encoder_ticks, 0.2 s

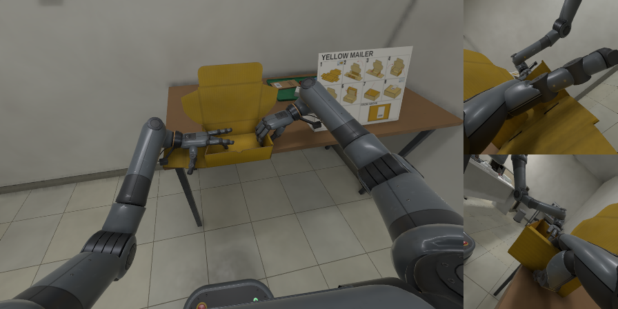R joints 47 42 -26 62 111 -91 -82, 607 -199 769, -4 34 -94, -14 93 34, 8, tips 18 36 122, 25 64 123, 6 58 125, -14 58 120. L joints 31 9 -6 80 79 -82 -68, 588 5 742, 4 -54 -84, -2 84 -54, 96, tips 123 0 32, 33 -142 96, 6 -99 130, -23 -151 88. Torso joints 506. Base. Head -7 49. Camera 119 -8 1259, 66 -8 -75, -12 -99 0
2588,2530,1749,2754,3307,1011,1117,8,18,36,122,25,64,123,6,58,125,-14,58,120,2399,2150,1983,2957,2948,1116,1275,96,123,0,32,33,-142,96,6,-99,130,-23,-151,88,506,0,0,2048,1970,2602

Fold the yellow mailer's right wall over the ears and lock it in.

2600,2500,1750,2674,3312,993,1067,9,17,36,122,25,63,123,6,60,124,-14,61,120,2400,2147,1988,2919,2955,1119,1247,96,123,0,32,34,-142,96,6,-96,131,-22,-152,85,504,0,0,2048,1970,2602
